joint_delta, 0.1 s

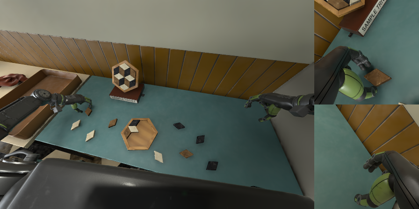R joints 105 97 -106 117 88 -54 1, 396 -401 216, -1 0 -100, 94 35 -1, 61, tips 15 9 124, 24 84 126, 7 85 125, -10 40 66, -21 39 59. L joints 9 73 -22 71 112 -51 -64, 417 532 40, -1 1 -100, -83 56 1, 45, tips 15 -17 125, 24 -77 126, 7 -77 126, -10 -40 66, -22 -39 60. Torso joints 465. Base. Head 7 54. Camera 93 10 624, 58 7 -81, 12 -99 0

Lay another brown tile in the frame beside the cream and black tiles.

Rt500500500i500500500m500500500l500500500 L502492499492498496490501t500500500i500500500m500500500r500500500l500500500 E500501
